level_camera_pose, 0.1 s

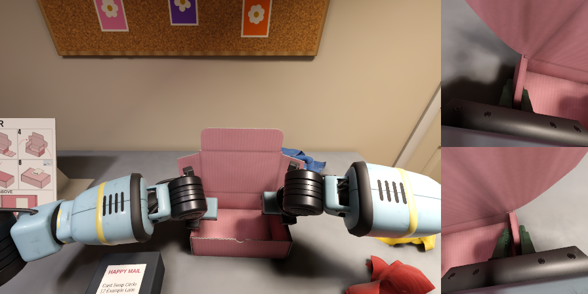R 158 442 376, 1 85 52, 100 1 -3, 21. L -62 462 378, 1 86 51, 100 1 -4, 10. Base. Head 0 31. Camera 483, 0 52 85, 100 0 0
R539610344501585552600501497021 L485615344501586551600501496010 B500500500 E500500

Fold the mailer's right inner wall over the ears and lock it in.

R541611344503586552600499496000 L484619345500585553600502497009
